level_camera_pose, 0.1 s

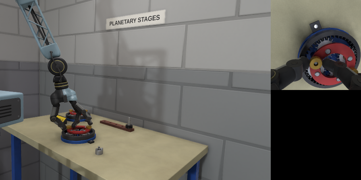R -303 283 922, 16 98 8, 88 -17 44, 23, tips 0 -24 175, 30 107 171, 0 22 178, -30 95 176. Base. Camera 348, 1 11 99, 100 -5 0
R424571480516598508588483544023t500500500i500500500m500500500r500500500 B500500500

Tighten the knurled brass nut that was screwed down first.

R424569480516598508588483544030t500496500i500500501m500504500
